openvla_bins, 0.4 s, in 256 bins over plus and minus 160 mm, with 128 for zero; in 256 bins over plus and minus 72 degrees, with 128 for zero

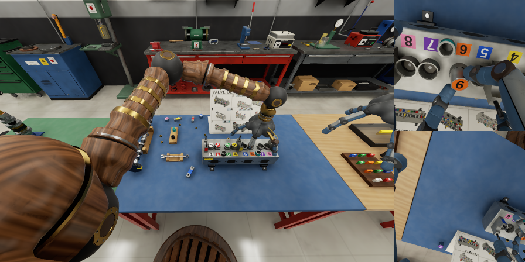R 639 25 515, 0 70 72, -94 -25 24, 195, tips 0 -110 179, 146 0 157, 0 109 179, -146 0 157. L 299 65 711, 0 69 72, -58 59 -56, 25, tips 0 22 178, 116 0 177, 0 -23 178, -116 0 176. Base. Head 20 46. Camera 692, 0 -69 -72

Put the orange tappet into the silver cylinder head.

128 128 128 128 128 128 255 128 128 128 128 128 128 128 128 128 128 128 128 128 132 132 128 128 128 13 128 128 128 128 128 128 128 128 128 128 128 128 128 128 128 128 128
